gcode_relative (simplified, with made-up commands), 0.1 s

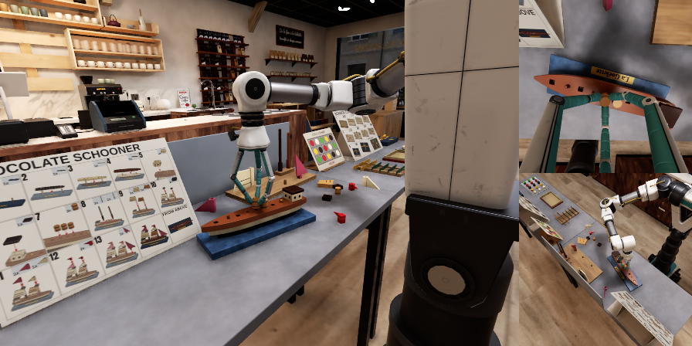R 456 -118 102, 0 0 -100, -48 -88 0, 16, tips 0 -14 199, 11 7 199, -13 7 199. Base. Camera -15 354 386, 66 -69 -30, -73 -68 -3

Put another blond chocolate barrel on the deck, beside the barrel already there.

G91 G1 X0.1 Y0.1 Z-1.8 A0.0 B0.0 C0.0 S0.9
